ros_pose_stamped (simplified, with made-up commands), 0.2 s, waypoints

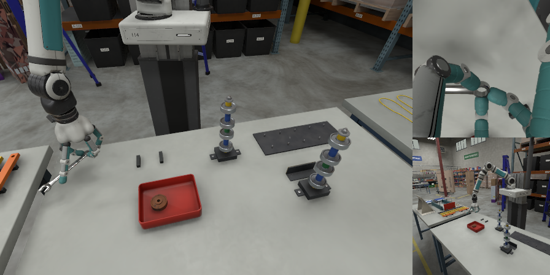R 538 -155 65, 1 0 -100, -20 98 0, 15, tips 0 -16 132, 110 -36 132, 9 13 132, -8 12 132, -110 -36 132. Base. Camera 999 274 575, -74 -6 -67, -7 100 -1
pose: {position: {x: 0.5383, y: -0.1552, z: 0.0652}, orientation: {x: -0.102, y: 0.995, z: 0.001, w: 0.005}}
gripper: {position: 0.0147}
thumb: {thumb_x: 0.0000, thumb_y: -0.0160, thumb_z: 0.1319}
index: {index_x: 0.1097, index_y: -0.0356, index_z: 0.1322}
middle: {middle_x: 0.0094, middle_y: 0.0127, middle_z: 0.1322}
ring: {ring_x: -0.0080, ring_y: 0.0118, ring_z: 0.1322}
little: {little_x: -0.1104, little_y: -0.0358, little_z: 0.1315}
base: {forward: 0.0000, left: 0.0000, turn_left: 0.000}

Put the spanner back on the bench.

pose: {position: {x: 0.5325, y: -0.1865, z: 0.0493}, orientation: {x: -0.235, y: 0.972, z: -0.003, w: 0.005}}
gripper: {position: 0.0003}
thumb: {thumb_x: 0.0000, thumb_y: 0.0010, thumb_z: 0.1176}
index: {index_x: 0.1121, index_y: -0.0364, index_z: 0.1303}
middle: {middle_x: -0.0008, middle_y: -0.0021, middle_z: 0.1189}
ring: {ring_x: 0.0008, ring_y: -0.0021, ring_z: 0.1189}
little: {little_x: -0.1104, little_y: -0.0358, little_z: 0.1316}
